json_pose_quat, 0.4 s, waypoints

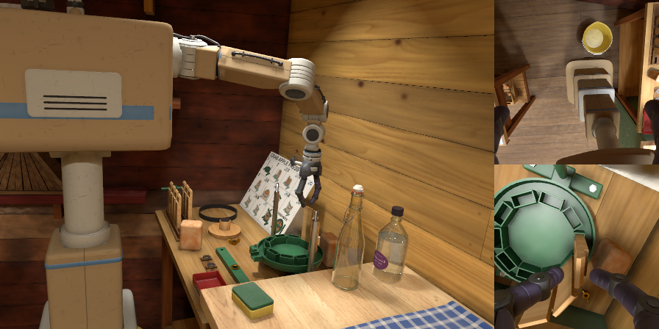R 39 -696 1030, 1 -2 -100, 36 -93 2, 24, tips 0 -20 146, 0 20 146. L 390 122 1493, 0 0 -100, 0 -100 0, 126, tips 0 75 146, 0 -74 147. Base. Camera -1060 -61 1476, 91 -34 -25, -33 -94 6
{"right": {"position": [0.039, -0.696, 1.030], "rotation": [0.011, 0.983, 0.183, 0.002], "gripper": 0.024, "thumb": [0.000, -0.020, 0.146], "index": [0.000, 0.020, 0.146]}, "left": {"position": [0.390, 0.122, 1.493], "rotation": [0.001, -1.000, 0.000, 0.001], "gripper": 0.126, "thumb": [0.000, 0.075, 0.146], "index": [0.000, -0.074, 0.147]}, "base": [0.000, 0.000, 0.000]}

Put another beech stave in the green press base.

{"right": {"position": [0.070, -0.608, 1.050], "rotation": [0.007, 0.910, 0.414, 0.004], "gripper": 0.025, "index": [0.000, 0.021, 0.146]}, "left": {"position": [0.390, 0.123, 1.493], "rotation": [0.000, -1.000, 0.000, 0.001]}}
